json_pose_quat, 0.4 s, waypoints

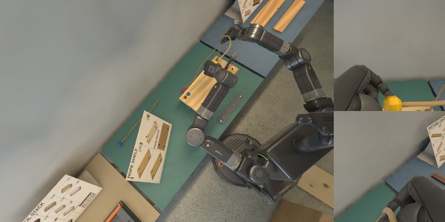R 678 -151 1233, 35 52 -78, 69 -70 -16, 0, tips 15 37 126, 16 54 126, 6 45 63, -10 43 56, -22 42 51. L 570 7 1263, 27 -58 -77, -91 -42 0, 13, tips 15 -27 124, 15 -65 125, 7 -45 62, -10 -43 56, -22 -42 51. Base. Camera 197 459 2162, 33 -8 -94, -58 -81 -13
{"right": {"position": [0.678, -0.151, 1.233], "rotation": [0.194, -0.883, -0.332, -0.270], "gripper": 0.000, "thumb": [0.015, 0.037, 0.126], "index": [0.016, 0.054, 0.126], "middle": [0.006, 0.045, 0.063], "ring": [-0.010, 0.043, 0.056], "little": [-0.022, 0.042, 0.051]}, "left": {"position": [0.570, 0.007, 1.263], "rotation": [0.182, 0.793, -0.505, 0.289], "gripper": 0.013, "thumb": [0.015, -0.027, 0.124], "index": [0.015, -0.065, 0.125], "middle": [0.007, -0.045, 0.062], "ring": [-0.010, -0.043, 0.056], "little": [-0.022, -0.042, 0.051]}, "base": [0.000, 0.000, 0.000]}

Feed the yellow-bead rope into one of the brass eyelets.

{"right": {"position": [0.677, -0.150, 1.228], "thumb": [0.018, 0.070, 0.112], "index": [0.022, 0.025, 0.112], "ring": [-0.010, 0.044, 0.056], "little": [-0.021, 0.041, 0.051]}, "left": {"position": [0.568, 0.008, 1.258], "gripper": 0.000, "thumb": [0.018, -0.053, 0.115], "index": [0.020, -0.042, 0.116]}}
